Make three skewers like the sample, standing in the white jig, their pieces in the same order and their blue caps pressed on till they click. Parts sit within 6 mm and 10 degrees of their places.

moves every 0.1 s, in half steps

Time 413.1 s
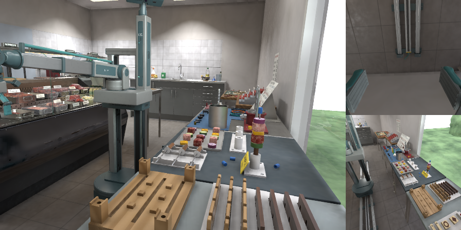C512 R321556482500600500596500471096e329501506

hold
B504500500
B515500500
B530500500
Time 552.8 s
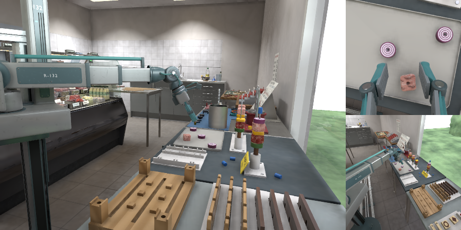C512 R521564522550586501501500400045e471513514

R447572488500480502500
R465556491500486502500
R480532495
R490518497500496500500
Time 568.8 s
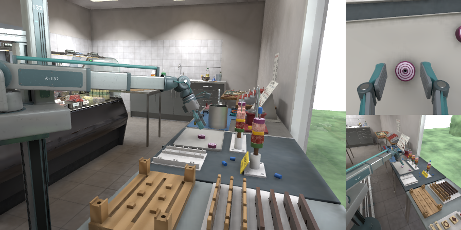C512 R535573532548587486471500404049e485523530

hold
hold
hold
R500514500
R500530498
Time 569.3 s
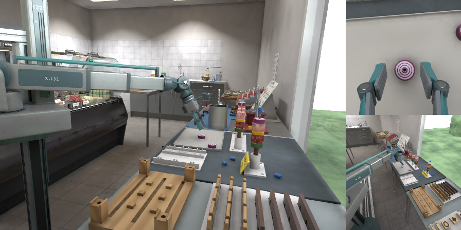C512 R535574532548587486471500404049e485524530

R500544498
R500550498
R500546500
R500536500
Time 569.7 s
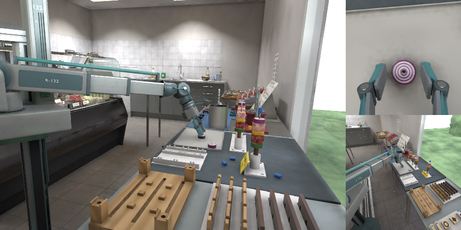C512 R535583532548587486471500404049e485530530

R500524500
hold
hold
R500500500500500500484
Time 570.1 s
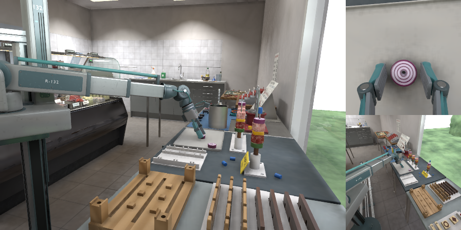C512 R535585532548587486471500404049e485533530

hold
hold
hold
hold
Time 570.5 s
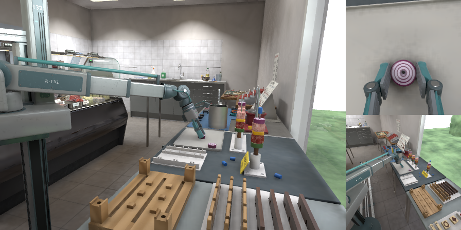C512 R535585532548587486471500404036e485533530

hold
hold
hold
R500476500
R500448500
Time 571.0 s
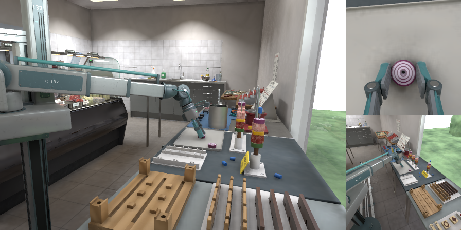C512 R535583532548587486471500404035e485532530

R505412497
R511388493
R520372491
R526364490
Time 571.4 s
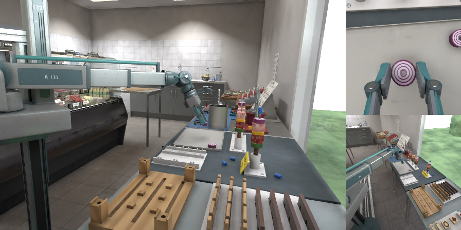C512 R536568531548587486471500404035e486518529

R530362488
R532362486
R533364484
R537366483
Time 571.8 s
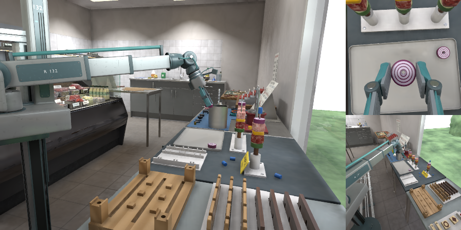C512 R542542529547587486471500404035e491498528

R554378477
R577398473
R602436466
R620468463
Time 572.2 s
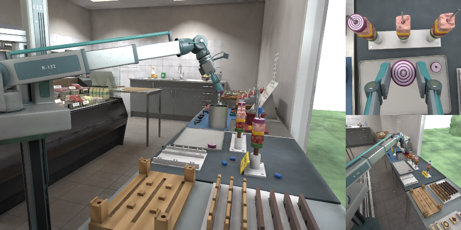C512 R555526524547587486471500404035e502482524

R625498459
R620512463
R597516469
R572514478
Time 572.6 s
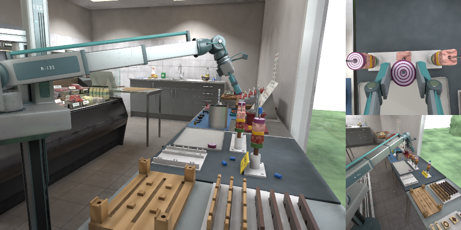C512 R574528518547587486471500404035e522482520

R542508488
R519504495
hold
hold
hold
